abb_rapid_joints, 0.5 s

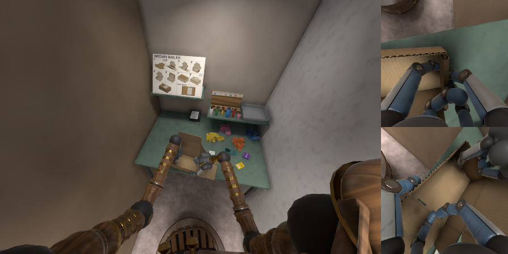R joints -30 -10 30 104 40 -74 21, 565 -116 45, 34 57 -75, 90 -42 9, 143, tips 0 -88 178, -13 0 156, 3 75 179, -44 2 177. L joints -12 16 -14 83 -7 -93 -48, 654 48 31, 17 13 -98, -28 96 8, 0, tips 0 9 177, 33 7 183, 0 29 103, -12 0 179. Torso joints 529. Base. Head -8 47. Camera 107 -13 973, 67 -10 -74, -14 -99 0
T_ROB_R: MoveAbsJ [-30.0,-9.8,29.8,103.9,40.5,-73.9,20.9], vmax, fine, tool0;
T_ROB_R: g_MoveTo 142.8;
T_ROB_R: Set_thumb [0.0,-87.8,178.4];
T_ROB_R: Set_index [-12.9,-0.1,156.3];
T_ROB_R: Set_middle [2.9,74.7,179.1];
T_ROB_R: Set_ring [-44.2,1.7,177.2];
T_ROB_L: MoveAbsJ [-12.5,16.0,-14.2,82.7,-7.1,-93.0,-48.3], vmax, fine, tool0;
T_ROB_L: g_MoveTo 0.0;
T_ROB_L: Set_thumb [0.0,9.3,177.5];
T_ROB_L: Set_index [32.8,6.5,182.5];
T_ROB_L: Set_middle [-0.4,29.5,103.2];
T_ROB_L: Set_ring [-11.8,-0.5,179.1];
Set_torso [529.1];
Set_base [0.0,0.0,0.0];
Set_head [-8.3,47.5];

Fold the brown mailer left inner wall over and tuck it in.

T_ROB_R: MoveAbsJ [-30.0,-10.4,29.7,103.6,41.9,-72.7,19.2], vmax, fine, tool0;
T_ROB_R: g_MoveTo 126.2;
T_ROB_R: Set_index [-13.0,-0.1,156.3];
T_ROB_R: Set_middle [8.2,60.6,177.7];
T_ROB_R: Set_ring [-61.6,5.2,180.3];
T_ROB_L: MoveAbsJ [-11.9,16.3,-13.6,84.2,-4.9,-95.5,-49.8], vmax, fine, tool0;
T_ROB_L: Set_thumb [0.0,-13.7,162.5];
T_ROB_L: Set_index [23.4,15.8,178.9];
T_ROB_L: Set_middle [1.7,24.5,120.5];
T_ROB_L: Set_ring [-5.5,0.3,175.8];
Set_torso [527.9];
Set_base [0.1,0.0,0.0];
